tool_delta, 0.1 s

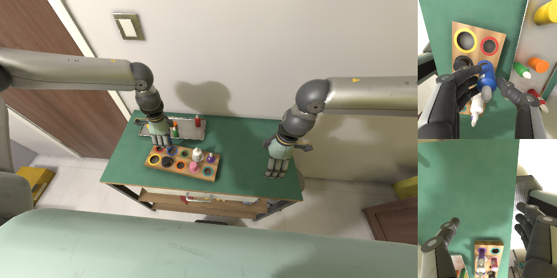R 236 551 269, 0 100 -2, -9 -2 -100, 105, tips 0 -62 145, 23 60 147, 0 60 147, -23 60 147. L -187 574 382, 2 100 0, 10 0 99, 31, tips 0 24 145, 23 -19 146, 0 -24 147, -23 -20 146. Base. Head 5 56. Camera 1492, 0 83 56, 100 0 0

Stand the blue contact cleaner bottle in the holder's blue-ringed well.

R500500500500500500501t500500500i500500500m500500500r500500500 L493495508500500500485t500495499i500501500m500507498r500500500 B500500500
